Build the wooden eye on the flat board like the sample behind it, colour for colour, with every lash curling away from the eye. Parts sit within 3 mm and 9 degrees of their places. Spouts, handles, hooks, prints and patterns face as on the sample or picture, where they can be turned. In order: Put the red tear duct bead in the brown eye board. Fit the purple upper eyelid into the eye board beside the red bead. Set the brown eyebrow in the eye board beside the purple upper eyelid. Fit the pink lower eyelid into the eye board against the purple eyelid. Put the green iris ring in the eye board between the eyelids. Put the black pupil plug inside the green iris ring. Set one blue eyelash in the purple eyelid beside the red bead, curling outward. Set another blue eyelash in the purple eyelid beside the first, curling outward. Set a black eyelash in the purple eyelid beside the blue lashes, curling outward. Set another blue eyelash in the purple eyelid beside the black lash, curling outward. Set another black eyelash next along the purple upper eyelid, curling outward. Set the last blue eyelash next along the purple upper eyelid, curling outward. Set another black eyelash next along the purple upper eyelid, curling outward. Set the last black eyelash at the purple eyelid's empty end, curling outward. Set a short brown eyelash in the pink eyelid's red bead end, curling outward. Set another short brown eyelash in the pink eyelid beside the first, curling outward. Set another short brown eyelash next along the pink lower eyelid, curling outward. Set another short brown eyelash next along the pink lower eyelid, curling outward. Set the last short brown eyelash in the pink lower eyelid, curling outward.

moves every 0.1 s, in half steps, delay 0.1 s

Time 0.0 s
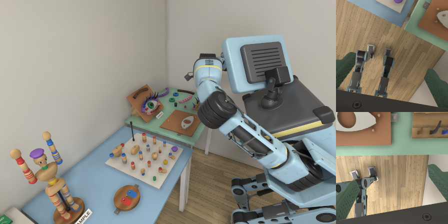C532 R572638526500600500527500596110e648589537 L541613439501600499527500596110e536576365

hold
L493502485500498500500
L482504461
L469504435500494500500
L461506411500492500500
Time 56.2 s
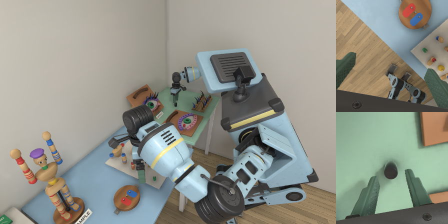C532 R515682574500600500454500411042e591610566 L474631353500600500492500600110e528610310

R500518500
R500510500500500500462
hold
hold
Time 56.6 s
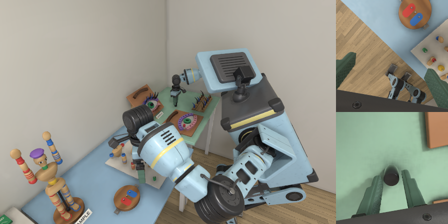C532 R515687574500600500454500411023e590612566 L474631353500600500492500600110e528610310

hold
R500496500
R501474496
R504450487
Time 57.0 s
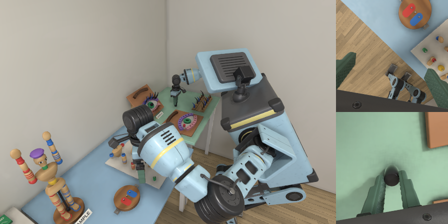C532 R515685574500600500454500411023e590611566 L474631353500600500492500600110e528610310

R513442454
R522446421
R530464398
R531480386
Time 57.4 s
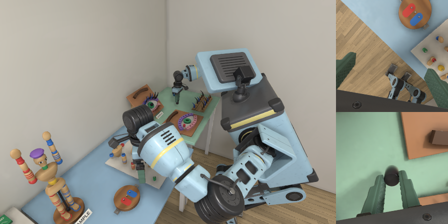C532 R520674558500600501454500411023e596605567 L474631353500600500492500600110e528610310

R533492380e506492500
R534496378e497492497
R535500377
R534502378
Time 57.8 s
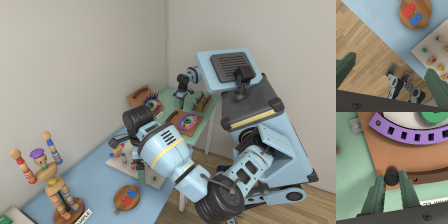C532 R527672532500600501454501411023e595602566 L474631353500600500492500600110e528610310

R532506384
R528512396
R519520422
R511524453
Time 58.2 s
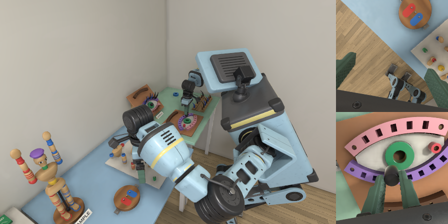C532 R533674512500600501454501411023e589598562 L474631353500600500492500600110e528610310

R504516480
R502506494
hold
hold
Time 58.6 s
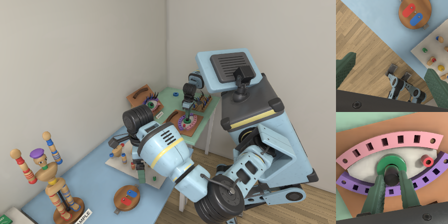C532 R534677507500600500454500411023e585598560 L474631353500600500492500600110e528610310

R499502502
R499504504
R497506503
R497508503
R499510502
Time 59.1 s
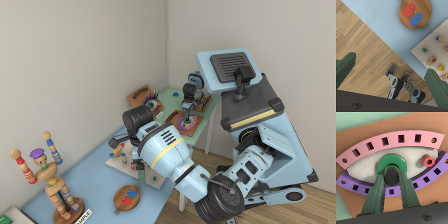C532 R534678508500600500454500411023e585598560 L474631353500600500492500600110e528610310

R500510500
R500510500
R500512500
R500512500
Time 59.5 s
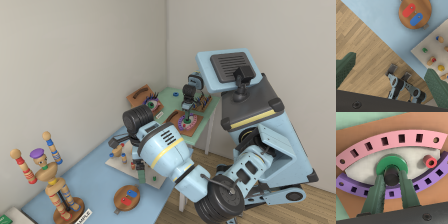C532 R534680508500600500454500411023e584599560 L474631353500600500492500600110e528610310

R500512500
R500510500
R500510500
R500512500
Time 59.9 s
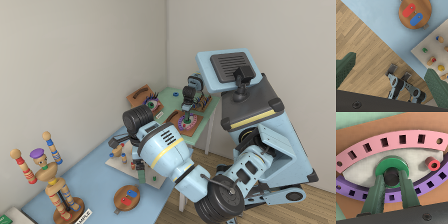C532 R534682508500600500454500411023e583600560 L474631353500600500492500600110e528610310

R500512500
R500510500
R500510500
R500500500
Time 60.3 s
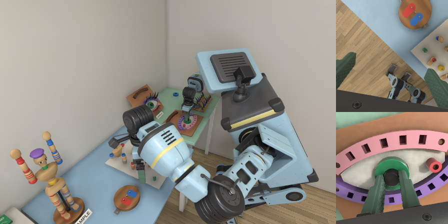C532 R534684508500600500454500411023e583600560 L474631353500600500492500600110e528609310

hold
hold
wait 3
R500500500500500500510
hold
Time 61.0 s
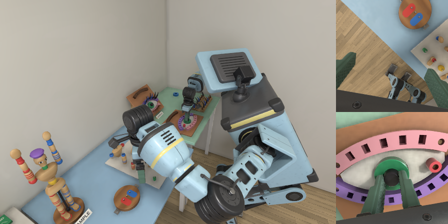C532 R534684508500600500454500411023e583600560 L474631353500600500492500600110e528610310

hold
hold
R500496500
R503474505
